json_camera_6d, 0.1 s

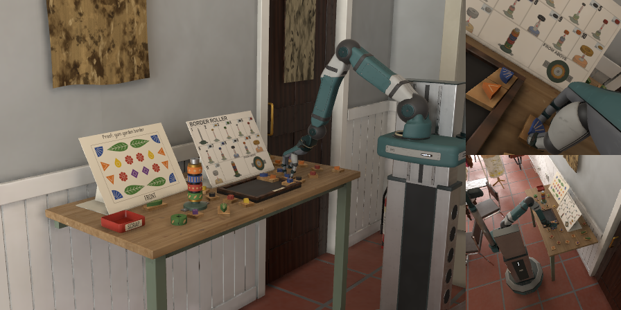R 243 81 2519, -13 98 12, -65 -17 74, 10, tips 15 28 125, 15 63 126, 7 43 74. Base. Camera 674, 0 -97 -23
{"arm": {"position": [0.243, 0.081, 2.519], "rotation": [-0.751, -0.018, -0.660, -0.647, -0.174, 0.742], "gripper": 0.010, "thumb": [0.015, 0.028, 0.125], "index": [0.015, 0.063, 0.126], "middle": [0.007, 0.043, 0.074]}, "base": [0.000, 0.000, 0.000]}

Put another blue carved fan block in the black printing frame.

{"arm": {"position": [0.243, 0.073, 2.517], "rotation": [-0.752, -0.016, -0.658, -0.646, -0.174, 0.743], "gripper": 0.000, "thumb": [0.015, 0.031, 0.124], "index": [0.016, 0.059, 0.124], "middle": [0.007, 0.043, 0.072]}, "base": [0.000, 0.000, 0.000]}
